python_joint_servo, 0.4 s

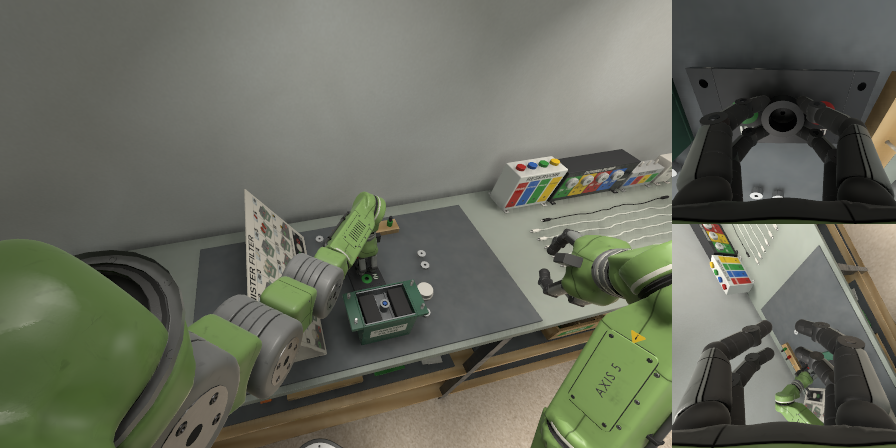R joints -2 -20 78 90 127 139 -53, 541 -175 1216, 64 4 -76, -76 -4 -64, 25, tips 18 -20 147, 18 20 146, -18 20 147, -18 -20 147. L joints 2 37 12 34 149 100 12, 634 215 841, 0 0 -100, 72 70 0, 27, tips 19 20 146, 18 -23 146, -18 -22 146, -18 20 146. Torso joints 796. Base. Camera 106 37 1642, 60 31 -74, 46 -89 0
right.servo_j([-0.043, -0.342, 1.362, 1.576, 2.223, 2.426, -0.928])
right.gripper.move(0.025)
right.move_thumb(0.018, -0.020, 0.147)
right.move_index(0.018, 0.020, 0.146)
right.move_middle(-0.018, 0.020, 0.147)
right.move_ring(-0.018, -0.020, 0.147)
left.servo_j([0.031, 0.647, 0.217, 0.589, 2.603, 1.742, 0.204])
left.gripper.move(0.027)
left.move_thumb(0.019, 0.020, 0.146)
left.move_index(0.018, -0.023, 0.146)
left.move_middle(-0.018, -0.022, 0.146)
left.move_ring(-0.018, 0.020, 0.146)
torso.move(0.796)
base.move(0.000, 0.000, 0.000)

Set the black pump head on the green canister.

right.servo_j([-0.043, -0.343, 1.362, 1.577, 2.223, 2.426, -0.928])
right.move_index(0.018, 0.020, 0.147)
right.move_middle(-0.018, 0.021, 0.147)
left.servo_j([0.042, 0.552, 0.422, 0.671, 2.476, 2.022, 0.053])
left.gripper.move(0.012)
left.move_thumb(0.018, -0.007, 0.133)
left.move_index(0.018, 0.016, 0.126)
left.move_middle(-0.018, 0.015, 0.126)
left.move_ring(-0.018, -0.018, 0.125)
base.move(0.000, 0.000, -0.001)
